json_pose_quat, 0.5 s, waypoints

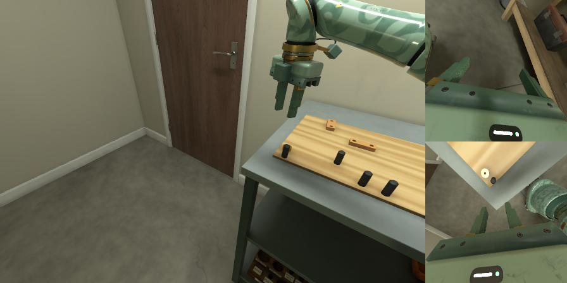R 617 -313 1028, 0 0 -100, -99 -15 0, 38. L -113 357 383, -86 -8 -51, -27 91 31, 110. Base. Head -14 34. Camera 223 -22 1237, 80 -20 -56, -25 -97 0
{"right": {"position": [0.617, -0.313, 1.028], "rotation": [0.003, 0.757, -0.653, 0.000], "gripper": 0.038}, "left": {"position": [-0.113, 0.357, 0.383], "rotation": [0.491, 0.198, -0.846, -0.068], "gripper": 0.110}, "base": [0.000, 0.000, 0.000], "head": [-0.248, 0.599]}

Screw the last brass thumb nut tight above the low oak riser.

{"right": {"position": [0.644, -0.374, 0.990]}}
